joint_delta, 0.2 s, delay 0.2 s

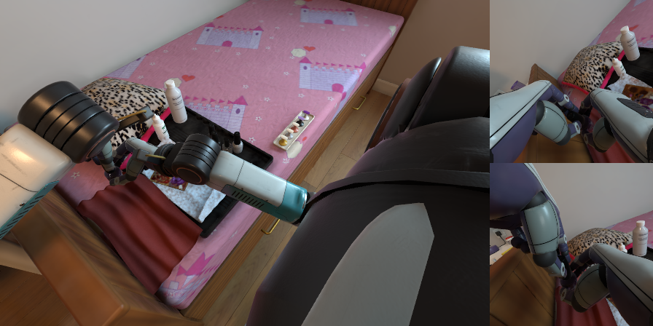R joints 1 20 -11 123 18 -45 69, 516 -109 191, 41 73 -54, 88 -47 4, 23, tips 16 27 121, 24 65 123, 6 66 122, -8 28 65, -17 31 57. L joints 70 8 -77 104 24 -99 75, 512 -109 237, 7 5 -100, -99 10 -6, 12, tips 15 -34 121, 23 -62 123, 7 -61 122, -8 -28 64, -17 -31 56. Torso joints 298. Camera 117 -59 615, 36 -47 -81, -79 -61 0

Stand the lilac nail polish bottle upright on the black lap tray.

R499499500500499501500485t503525490i498486496m500488495r500500499l501500501 L501492500491498486507488t504487496i499507499m499504499r500500499l500500501
